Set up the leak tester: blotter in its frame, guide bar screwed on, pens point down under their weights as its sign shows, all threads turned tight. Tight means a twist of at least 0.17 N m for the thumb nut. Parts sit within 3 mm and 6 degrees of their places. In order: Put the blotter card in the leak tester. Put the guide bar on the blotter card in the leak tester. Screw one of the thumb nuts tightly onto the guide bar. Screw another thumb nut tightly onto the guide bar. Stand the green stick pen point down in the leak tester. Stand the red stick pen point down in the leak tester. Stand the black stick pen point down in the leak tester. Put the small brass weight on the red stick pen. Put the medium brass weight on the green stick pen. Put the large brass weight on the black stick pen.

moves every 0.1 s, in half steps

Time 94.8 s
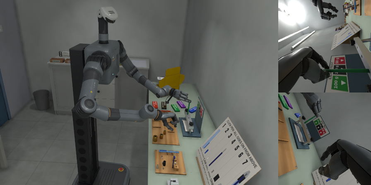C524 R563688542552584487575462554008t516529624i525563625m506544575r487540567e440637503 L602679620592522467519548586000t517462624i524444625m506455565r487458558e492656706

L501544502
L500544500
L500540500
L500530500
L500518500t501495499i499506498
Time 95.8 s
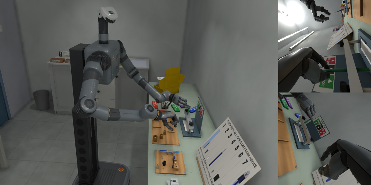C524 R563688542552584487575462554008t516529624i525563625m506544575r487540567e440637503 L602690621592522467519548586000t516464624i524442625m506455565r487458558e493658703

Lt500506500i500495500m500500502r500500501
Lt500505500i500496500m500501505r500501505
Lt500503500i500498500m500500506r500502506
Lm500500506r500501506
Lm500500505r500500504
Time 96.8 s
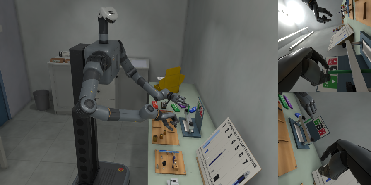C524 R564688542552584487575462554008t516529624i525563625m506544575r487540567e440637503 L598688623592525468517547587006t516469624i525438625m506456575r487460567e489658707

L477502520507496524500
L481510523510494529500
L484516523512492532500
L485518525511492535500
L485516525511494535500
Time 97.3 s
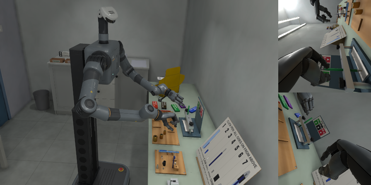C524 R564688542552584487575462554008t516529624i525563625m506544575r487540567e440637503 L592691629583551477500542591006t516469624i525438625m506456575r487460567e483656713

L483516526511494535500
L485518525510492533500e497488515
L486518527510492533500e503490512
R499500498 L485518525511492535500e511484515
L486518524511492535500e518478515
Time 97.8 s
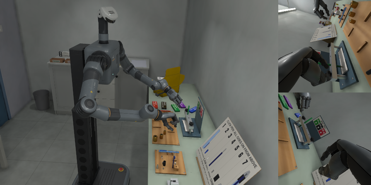C524 R564688542552584487575462554008t516529624i525563625m506544575r487540567e440637503 L587697636563576488481530593006t516469624i525438625m506456575r487460567e484652718

R500500500 L486518524511492535500e522476515
L487520526511494535500e526476513
L487520526511494535500
L487518526511492535500
L487520526513492534500
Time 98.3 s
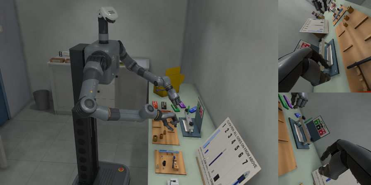C524 R564688542552584487575462554008t516529624i525563625m506544575r487540567e440637503 L582703643536593500468513594006t516469624i525438625m506456575r487460567e490646721

L486520524512492537500
L487520526511494535500
L487520526511494535500
L487522526511492535500
L487520526513492534500
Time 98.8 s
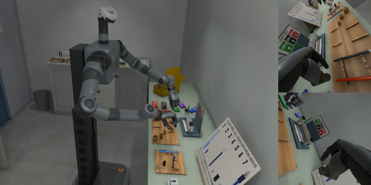C524 R564688542552584487575462554008t516529624i525563625m506544575r487540567e440637503 L577709651503599511460491591006t516469624i525438625m506456575r487460567e498642720

L488520523512494532500
L490518519509494527500
L492514514506496522500
L495506507505498513500
L498502504502498503500
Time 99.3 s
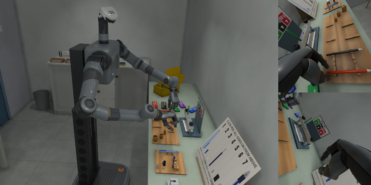C524 R564688542552584487575462554008t516529624i525563625m506544575r487540567e440637503 L574713655480596518460476588006t516469624i525438625m506456575r487460567e503641716

L499500503
L501500502500500500500
L500498500
hold
L500502500
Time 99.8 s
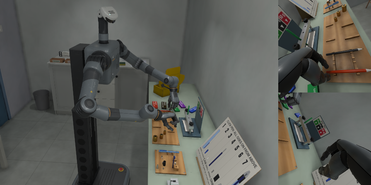C524 R564688542552584487575462554008t516529624i525563625m506544575r487540567e440637503 L574713656480596518460476588006t516469624i525438625m506456575r487460567e503641717

L500518500
L499536498
L500538500
L502526499t501496500i500504500
Lt500494500i499507500
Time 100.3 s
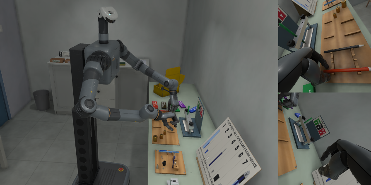C524 R564688542552584487575462554008t516529624i525563625m506544575r487540567e440637503 L574720655480596518460476588005t516469624i525439625m506456575r487460567e503643714

Lt500494500
Lt500494499i499507499
Lt501497499i500504499
Lt501493498i499507497m500500498r500500498
Li499508497m500500497r500500497
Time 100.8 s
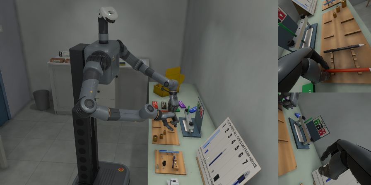C524 R564688542552584487575462554008t516529624i525563625m506544575r487540567e440637503 L574720655480596518460476588000t516464624i524444625m506456574r487460567e503643714

Lt501491498i499508497
L498492501m500500497r500500497
L498484501m500500497r500500497
L501474497498502497500m500500497
L500466493498504492500m500500497r500500497
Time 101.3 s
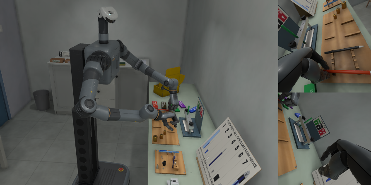C524 R564688542552584487575462554008t516529624i525563625m506544575r487540567e440637503 L574716655481597517460477589000t516463624i524445625m506456569r487460562e503642715

L503456489495504484500
L504448484492506479500m500500497r500499498
L505442476490508471500
L506440474488508468500
L506440471488508468500t503492497m500500499r500499499
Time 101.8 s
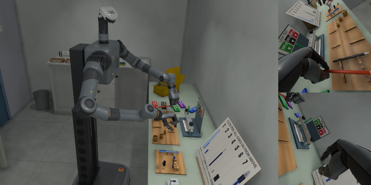C524 R564688542552584487575462554008t516529624i525563625m506544575r487540567e440637503 L576703650504599511462491592000t515463624i524445625m506456566r487459559e498640722

L506440471490510467500
L508442470489510465500
L510446469487510466500
L510454462488510468500
L514462457490510467500
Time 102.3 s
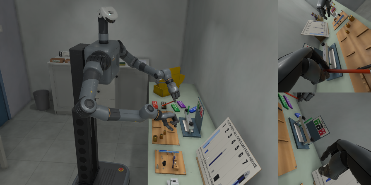C524 R564688542552584487575462554008t516529624i525563625m506544575r487540567e440637503 L580688641535593500471511595000t516463623i524445625m506456565r487458558e492641725

L516470449489508465500
L519478445489508465500
L520482442489510465500
L521482441489510465500
L521480441487510466500
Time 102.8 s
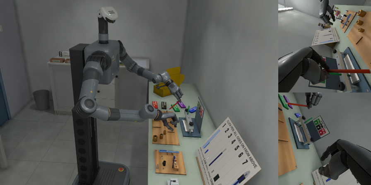C524 R564688542552584487575462554008t516529624i525563625m506544575r487540567e440637503 L586681626563577487486527595000t516463623i524445625m506456565r487458558e491650717

L521482441487510466500
L521482441489510465500
L521482441489508465500
L522482443489508465500
L521482441489510465500
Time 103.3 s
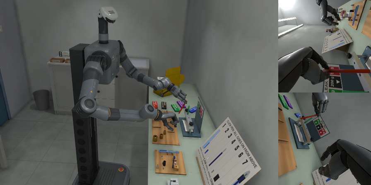C524 R564688542552584487575462554008t516529624i525563625m506544575r487540567e440637503 L593675610582551474505538592000t516463623i524445625m506456565r487458558e491658705

L522482443488510468500
L522484446488508468500
L519490452490508471500
L515494461493506476500
L511500475495504484500
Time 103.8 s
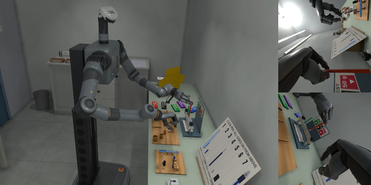C524 R564688542552584487575462554008t516529624i525563625m506544575r487540567e440637503 L599671596590525464523542588000t516463623i524445625m506456565r487458558e496660693

L505504488498502492500
L502504496
hold
hold
hold
hold
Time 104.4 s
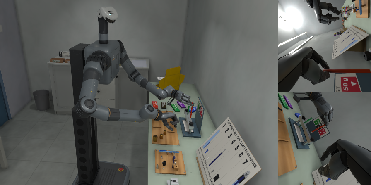C524 R564688542552584487575462554008t516529624i525563625m506544575r487540567e440637503 L600671594591521463525542587000t516463623i524445625m506456565r487458558e497660691

L498504501496500500500
L500510500492500502500
L500516500493500504500
L500520500497500502500
L500522500498500501500
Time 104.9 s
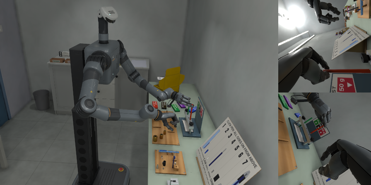C524 R564688542552584487575462554008t516529624i525563625m506544575r487540567e440637503 L600675594590521462525546585000t516463623i524445625m506456565r487458558e497660690

L500522500
L500512500
hold
hold
L500508500
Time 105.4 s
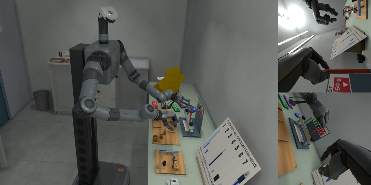C524 R564688542552584487575462554008t516529624i525563625m506544575r487540567e440637503 L600677594590521462524547585000t516463623i524445625m506456565r487458558e497661689

L500522500
L500534500
L500542500
L500544500
L499542498
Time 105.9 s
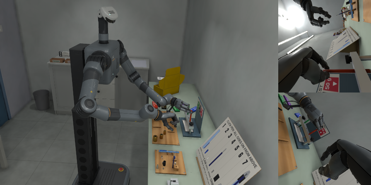C524 R564688542552584487575462554008t516529624i525563625m506544575r487540567e440637503 L600687594590521462525547585000t516463623i524445625m506456565r487458558e497661686

L500530500
L498518501t502495499i500507498
Lt501498499i500502499
L501500502t500501500i500499500
L501498502t500501500
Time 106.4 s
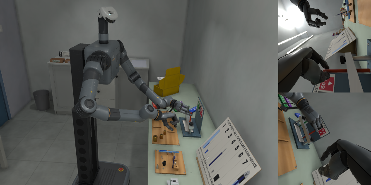C524 R564688542552584487575462554008t516529624i525563625m506544575r487540567e440637503 L600691594590521462524547585000t516465623i524443625m506456565r487458558e497661684

Lt500502500i500498500
Lt500502500i500498500
L500498500t500505500i500494500m500500502r500500501
L499498498t500504500i500495500m500501505r500501504
Lt500502500i500497500m500501507r500501505
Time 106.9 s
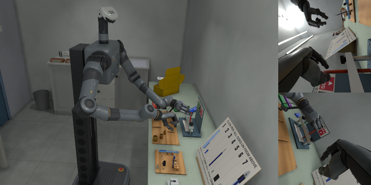C524 R564688542552584487575462554008t516529624i525563625m506544575r487540567e440637503 L600690594590521462524547585006t516469624i525438625m506456569r487458561e497661684

Lt501500500m500500506r500501505
Lm500500504r500501504
L497496502m500499503r500501503
L490490506m500500502
L481486511501500502500r500500501
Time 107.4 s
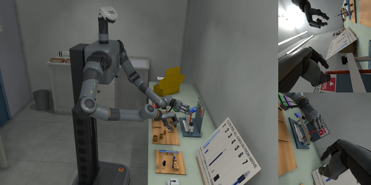C524 R564688542552584487575462554008t516529624i525563625m506544575r487540567e440637503 L599689595590522462524547585006t517469624i525438625m506456575r487460566e496662685

L476486519501498506500r500500501
L476492523503496512500
L477500525507496519500
L482506529511494526500
L483512531511492531500
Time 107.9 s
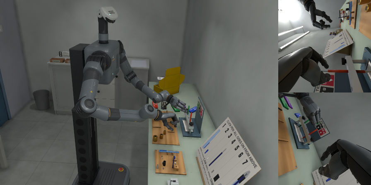C524 R564688542552584487575462554008t516529624i525563625m506544575r487540567e440637503 L593689601586539468513545589005t517469624i525438625m506456575r487460567e489663693

L483518531511492535500
L484518532511492535500
L485518534513492534500
L486516531513492534500e496496516
L486516531513490534500e499496514
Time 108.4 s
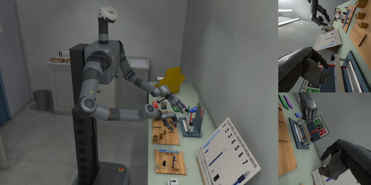C524 R564688542552584487575462554008t516529624i525563625m506544575r487540567e440637503 L588695610571567480492536593005t517469624i525438625m506456575r487460567e486662700

L486518531513490534500e506490518
L487518533512492537500e513486518
L487518533512492537500e516486516
L487518533513492534500
L489518532513492534500
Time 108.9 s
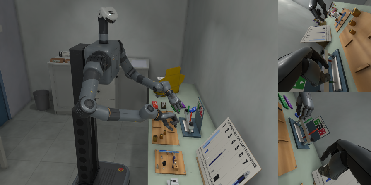C524 R564688542552584487575462554008t516529624i525563625m506544575r487540567e440637503 L583701620547588494475520595005t517469624i525438625m506456575r487460567e489659704

L488520530513492534500
L488520530513490534500
L487520533511490535500
L489520532511492535500
L489522532514492536500
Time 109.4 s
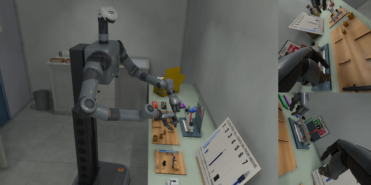C524 R564688542552584487575462554008t516529624i525563625m506544575r487540567e440637503 L578707628516599506464500593005t517469624i525438625m506456575r487460567e495655706

L490520534514492536500
L489520532513492534500
L489522532510492533500
L488520528510492529500
L492514523510494524500
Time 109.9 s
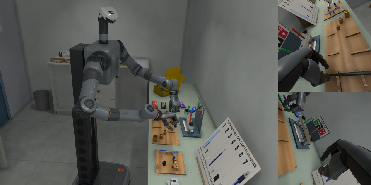C524 R564688542552584487575462554008t516529624i525563625m506544575r487540567e440637503 L574712637486598516460480589005t517469624i525438625m506456575r487460567e502651704

L493510516506496518500
hold
hold
hold
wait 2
L502502499
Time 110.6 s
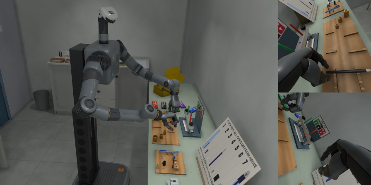C524 R564688542552584487575462554008t516529624i525563625m506544575r487540567e440637503 L573713638480596517460476589005t517469624i525438625m506456575r487460567e503651703

hold
hold
hold
L500518500
L498536501502500499500
L498534501
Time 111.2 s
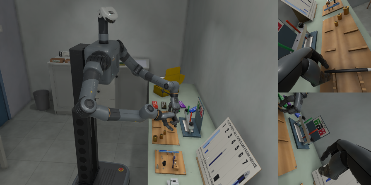C524 R564688542552584487575462554008t516529624i525563625m506544575r487540567e440637503 L573718638480596518460476588005t517469624i525438625m506456575r487460567e503652702

L500522500t500497500i500505499
L499510498t500495500i499507499
hold
Lt500495500i500505500
Lt500499500i500501500
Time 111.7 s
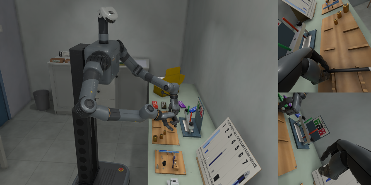C524 R564688542552584487575462554008t516529624i525563625m506544575r487540567e440637503 L573720638480596518460476588000t517465624i524444625m506456575r487460567e503652701

Lt501495498i500504498m500500498r500500498
Lt501494498i500506497m500500497r500500497
Lt501492498i499507498
Lm500500497r500500497
Lm500500497r500500497
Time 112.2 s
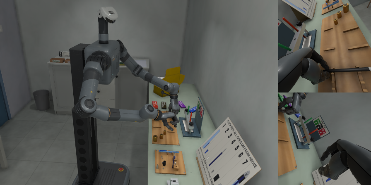C524 R564688542552584487575462554008t516529624i525563625m506544575r487540567e440637503 L573720638480596518460476588000t516464624i524444625m506456571r487460563e503652701

L499498503t501494498i499507497m500500497
Lm500500497r500500497
L499500503
Lm500500497r500499498
hold
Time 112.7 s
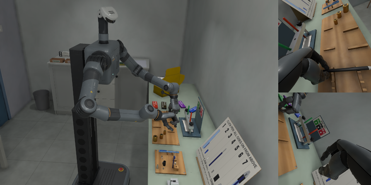C524 R564688542552584487575462554008t516529624i525563625m506544575r487540567e440637503 L573720638480596518460476588000t516464623i524444625m506456567r487459559e503652702

L500496500
L500488500m500499499r500499499
L502480499
L502474496497502495500
L506468490495504487500
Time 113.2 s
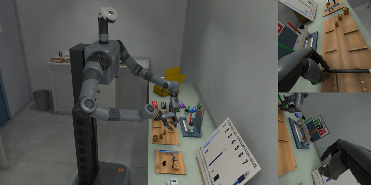C524 R564688542552584487575462554008t516529624i525563625m506544575r487540567e440637503 L573715638483597517460478589000t516464623i524444625m506455565r487458558e502652703

L508464486493504481500
L512462481492506475500
L515464478491510468500
L515464475490510467500
L515466475487510466500
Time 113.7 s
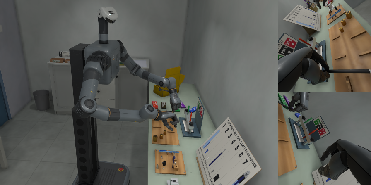C524 R564688542552584487575462554008t516529624i525563625m506544575r487540567e440637503 L578705632511599509463495593000t516464623i524444625m506455565r487458558e498652707

L516466477489510465500
L516466479489510465500
L515464478489508465500
L516466477488508468500
L516466477488510468500
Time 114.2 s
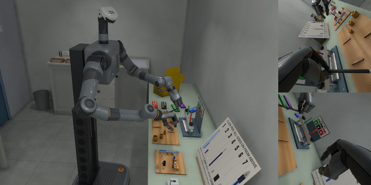C524 R564688542552584487575462554008t516529624i525563625m506544575r487540567e440637503 L584696625542591498473515595000t516464623i524444625m506455565r487458558e493654709

L516466477489510465500
L516466477489510465500
L516468477489510465500
L517468478489508465500
L517468478489508465500
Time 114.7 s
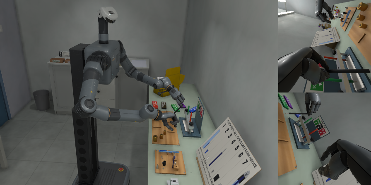C524 R564688542552584487575462554008t516529624i525563625m506544575r487540567e440637503 L590686619568572485489530595000t516464623i524444625m506455565r487458558e490657708

L516468477489510465500
L516470477490510467500t502494499
L519470477488510468500
L519468477487510466500
L520468479489508465500
